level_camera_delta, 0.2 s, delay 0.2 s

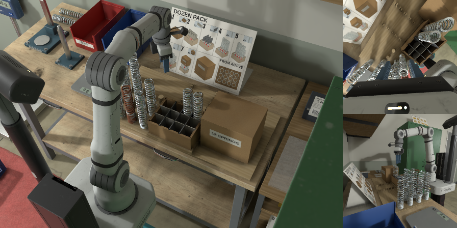R -75 1019 1106, 1 100 0, 28 0 -96, 52. Base. Camera 1300, -4 77 64, 100 5 0

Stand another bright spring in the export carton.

R437512575501500501503 B500500500
